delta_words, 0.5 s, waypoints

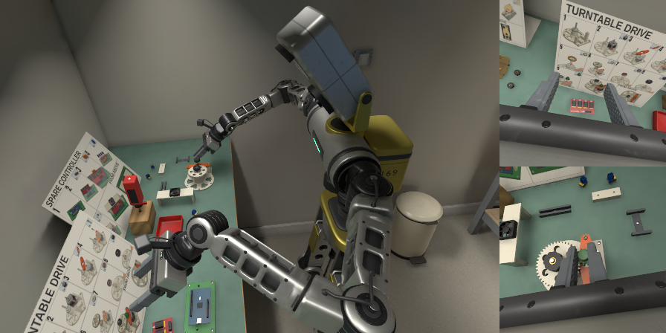R -275 802 1118, -71 69 -13, -18 0 98, 15. L -255 575 357, -74 66 -13, -17 0 99, 66. Base. Camera 902, -3 61 79, 100 6 0

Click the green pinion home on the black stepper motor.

R down 12 away 1 tipright 1 close 15 L right 0 B500500500
